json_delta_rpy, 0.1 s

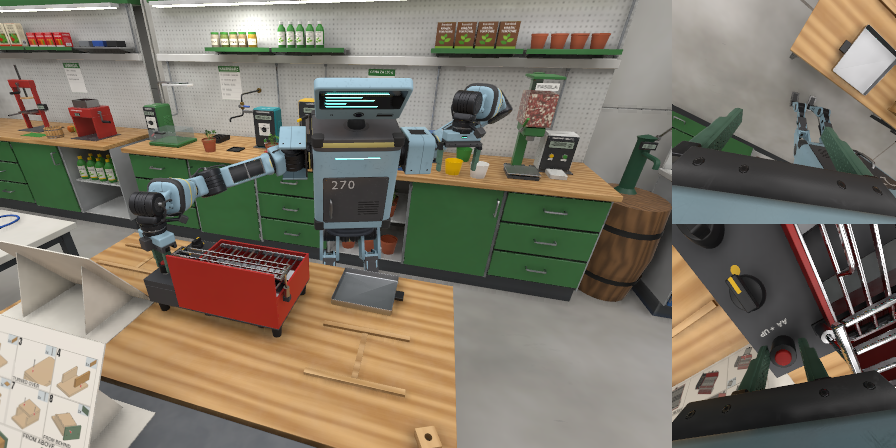R 474 -633 1016, -1 0 -100, 61 80 0, 40. L 298 314 1258, 0 0 -100, 0 -100 0, 110. Base. Camera 1380 -165 1615, -89 6 -46, 6 100 0

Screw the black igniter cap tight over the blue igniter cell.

{"right": {"rotation": {"roll": -0.1, "pitch": 0.0, "yaw": 11.6}}}
